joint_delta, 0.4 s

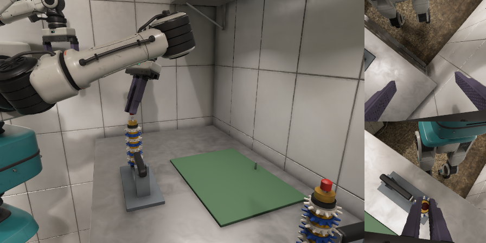R joints 118 50 -109 95 130 -103 65, 373 -242 1091, -39 15 -91, 34 94 0, 15. L joints 126 26 -94 87 122 -103 64, 427 107 1200, 0 0 -100, 0 100 0, 128. Torso joints 389. Base. Camera -247 -697 1272, 88 38 -29, 39 -92 -1

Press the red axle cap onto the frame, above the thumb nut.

R493502499505494508500485 B500500500
